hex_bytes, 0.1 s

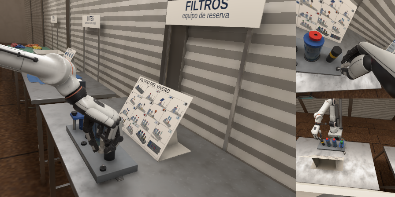R -126 386 655, -2 100 0, 98 2 22, 13, tips 21 49 176, 34 83 178, 8 84 178, -15 61 80, -31 60 72. Base. Camera 507, 3 29 96, 100 -9 0

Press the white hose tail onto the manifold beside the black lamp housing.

7F880487D800800800FEF800800800800800800800800800800800800800800800800800800
